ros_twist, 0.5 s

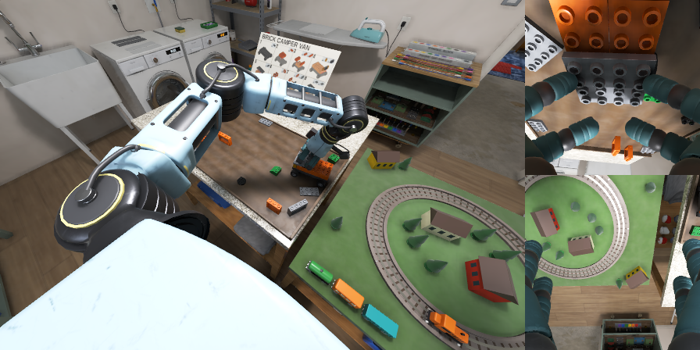R 545 -166 1301, 0 0 -100, 0 100 0, 112, tips 19 -66 131, 19 66 131, -19 66 131, -19 -66 131. L 523 208 955, -3 39 -92, -98 -20 -6, 47, tips 19 29 113, 19 -34 117, -19 -19 107, -19 18 107. Base. Head 40 53. Camera 111 48 1407, 46 39 -80, 64 -76 0

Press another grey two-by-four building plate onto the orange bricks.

right_twist: {linear: {x: -0.004, y: -0.002, z: 0.000}, angular: {x: 0.00, y: 0.00, z: 0.00}}
right_gripper: {position: 0.112}
right_thumb: {thumb_x: 0.000, thumb_y: 0.000, thumb_z: 0.000}
right_index: {index_x: 0.000, index_y: 0.000, index_z: 0.000}
right_middle: {middle_x: 0.000, middle_y: 0.000, middle_z: 0.000}
right_ring: {ring_x: 0.000, ring_y: 0.000, ring_z: 0.000}
left_twist: {linear: {x: 0.002, y: -0.001, z: -0.027}, angular: {x: 0.00, y: 0.00, z: 0.00}}
left_gripper: {position: 0.032}
left_thumb: {thumb_x: 0.000, thumb_y: 0.000, thumb_z: 0.000}
left_index: {index_x: 0.000, index_y: 0.000, index_z: 0.000}
left_middle: {middle_x: 0.000, middle_y: 0.000, middle_z: 0.000}
left_ring: {ring_x: 0.000, ring_y: 0.000, ring_z: 0.000}
cmd_vel: {linear: {x: 0.000, y: 0.000}, angular: {z: 0.000}}
head: {pan: 0.00, tilt: 0.00}
